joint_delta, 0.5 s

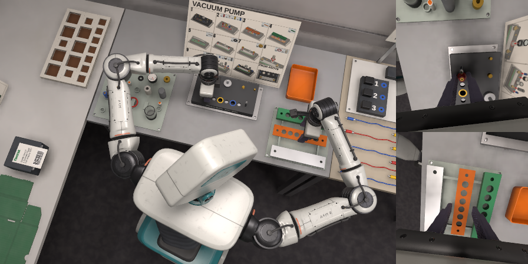R joints 89 47 -79 96 90 -99 126, 484 -246 907, 0 0 -100, 97 23 0, 55. L joints 107 36 -103 101 103 -84 -9, 457 153 906, 0 0 -100, 95 32 0, 24. Torso joints 294. Base. Camera -69 -76 2267, 26 14 -96, 45 -89 -1

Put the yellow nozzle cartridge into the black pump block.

R500500500501500500501500 L548511519496545456488508 B500500500
